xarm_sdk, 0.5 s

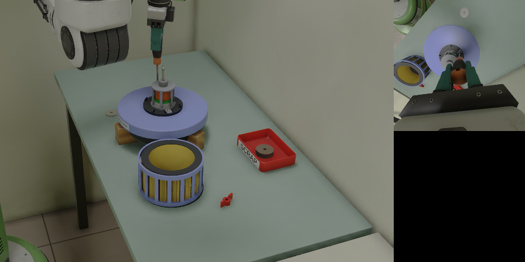R 290 529 284, -5 -1 -100, -15 99 0, 30. Base. Camera 760 -981 998, -18 82 -54, 97 24 3
arm.set_servo_cartesian([289.8, 528.9, 284.0, 179.9, -2.8, -171.1])
arm.set_gripper_position(276)
base.move(0.0, 0.0, 0.0)

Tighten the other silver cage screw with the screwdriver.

arm.set_servo_cartesian([291.1, 526.8, 284.0, 180.4, -2.7, -105.2])
arm.set_gripper_position(192)
base.move(0.2, 0.0, 0.0)
